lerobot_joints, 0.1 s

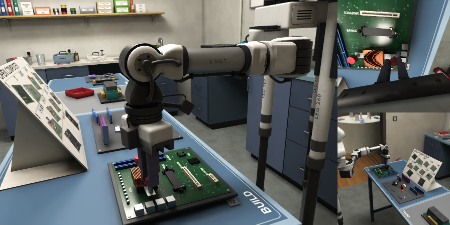R joints -70 95 90 62 85 93 165, 750 402 63, 0 0 -100, -37 93 0, 17. Torso joints 639. Base. Camera 805 848 335, -21 -93 -30, -97 23 -5
{"j1.pos": -69.5, "j2.pos": 95.5, "j3.pos": 89.6, "j4.pos": 62.4, "j5.pos": 85.4, "j6.pos": 93.0, "j7.pos": 165.1, "grip.pos": 16, "t1.pos": 638.6, "forward.pos": 0.0, "left.pos": 0.0, "turn_left.pos": 0.0}

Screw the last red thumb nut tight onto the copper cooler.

{"j1.pos": -69.8, "j2.pos": 95.3, "j3.pos": 89.7, "j4.pos": 63.0, "j5.pos": 85.5, "j6.pos": 92.8, "j7.pos": 164.9, "grip.pos": 29, "t1.pos": 638.5, "forward.pos": 0.0, "left.pos": 0.0, "turn_left.pos": 0.0}
